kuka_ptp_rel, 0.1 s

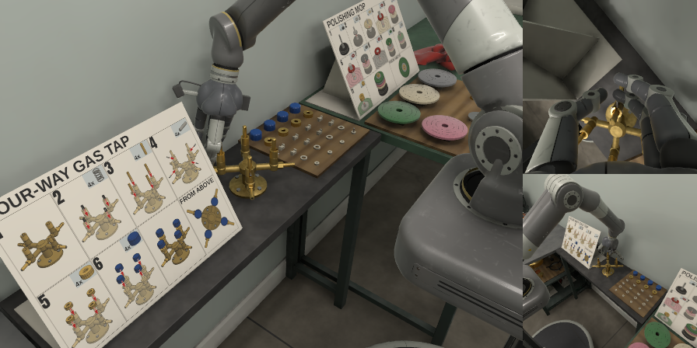R joints 22 45 24 94 -8 54 23, 642 52 106, -1 36 -93, 69 -67 -27, 8, tips 0 -16 176, 30 15 178, 0 15 178, -30 124 157. Torso joints 755. Base. Camera 8 666 727, 49 -62 -61, -79 -62 0

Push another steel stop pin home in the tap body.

PTP_REL {A1 0.10, A2 -0.10, A3 0.03, A4 0.24, A5 0.07, A6 -0.14, A7 -0.04}
GRIP(8.6)
